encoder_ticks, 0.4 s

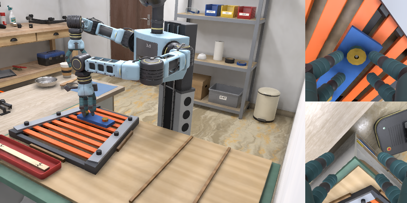R joints 112 64 -93 118 -74 100 75, 400 -241 197, 0 0 -100, -94 34 0, 60, tips 19 -38 131, 19 38 131, -19 37 131, -19 -38 131. L joints 88 30 -88 89 -90 95 -63, 487 111 77, -8 5 -100, -54 -84 0, 34, tips 18 25 131, 19 -25 131, -19 -24 131, -19 24 131. Torso joints 657. Base. Camera 914 1172 587, -54 -75 -38, -82 57 4
3322,2779,989,3396,1209,3184,2904,60,19,-38,131,19,38,131,-19,37,131,-19,-38,131,3045,2385,1042,3061,1025,3130,1331,34,18,25,131,19,-25,131,-19,-24,131,-19,24,131,657,0,0,2048

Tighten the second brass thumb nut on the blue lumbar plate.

3323,2778,990,3395,1211,3185,2904,60,19,-38,131,19,38,132,-19,38,131,-19,-38,131,3047,2390,1042,3063,1062,3080,2041,34,18,25,131,19,-25,131,-19,-25,131,-19,25,131,656,0,0,2048
